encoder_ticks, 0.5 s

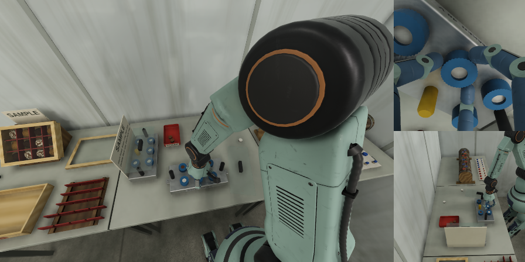R joints -20 16 135 -7 22 -69, 297 116 886, 0 0 -100, -8 100 0, 42, tips 0 -29 145, 27 5 145, -19 23 145. Torso joints 273. Base. Camera 48 190 1519, 63 -17 -75, -25 -97 0
1821,2228,3588,1969,2294,1268,42,0,-29,145,27,5,145,-19,23,145,273,0,0,2048

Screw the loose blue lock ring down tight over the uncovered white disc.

1817,2191,3579,1981,2340,1327,41,0,-28,144,25,7,144,-20,24,145,272,0,0,2048
